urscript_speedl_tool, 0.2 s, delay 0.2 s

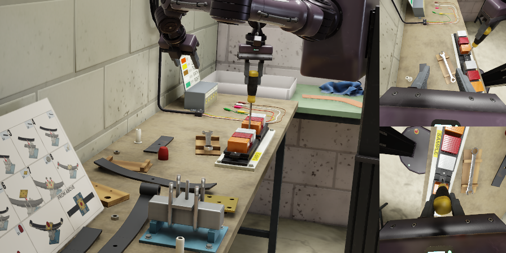R 228 377 2080, 0 100 0, -100 0 -4, 31. L 6 312 1971, 30 71 64, 91 1 -42, 58. Base. Camera 609, 1 25 97, 100 -5 0

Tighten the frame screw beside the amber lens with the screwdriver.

speedl(in_tool([0.006, -0.002, 0.012, 0.01, 0.00, 0.54]), a=5) # right
rq_move(199) # right
speedl(in_tool([0.001, 0.000, 0.001, 0.00, 0.00, 0.00]), a=5) # left
rq_move(121) # left
set_base([0.000, 0.000, 0.00])
